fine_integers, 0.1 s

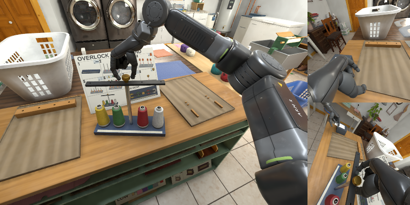R 545 -101 1090, 0 0 -100, 50 87 0, 18, tips 6 24 125, 25 68 125, 7 44 69, -10 42 62, -22 41 56. L 468 392 932, 24 -40 -88, -87 -50 0, 26, tips 15 -19 124, 15 -75 126, 7 -43 74, -10 -41 66, -21 -39 60. Base. Head -22 36. Camera 118 -31 1336, 69 -30 -66, -37 -93 3
54470,-10092,109011,-8144,-30325,-45,1762,558,2372,12486,2519,6846,12549,659,4421,6939,-988,4157,6215,-2159,4094,5592,46848,39174,93199,24561,-14178,6143,2578,1514,-1850,12415,1459,-7546,12551,668,-4311,7400,-1004,-4053,6581,-2115,-3865,6003,0,0,0,-3810,6335

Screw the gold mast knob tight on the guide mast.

54472,-10101,109017,-8147,-30326,-45,537,-250,3289,12440,3207,6030,12499,657,4418,6947,-990,4158,6232,-2096,4101,5512,46860,39169,93190,24561,-14184,6157,2636,1527,-1900,12417,1459,-7554,12549,668,-4352,7339,-1007,-4059,6578,-2086,-3858,6009,1,-17,-3,-3803,6334
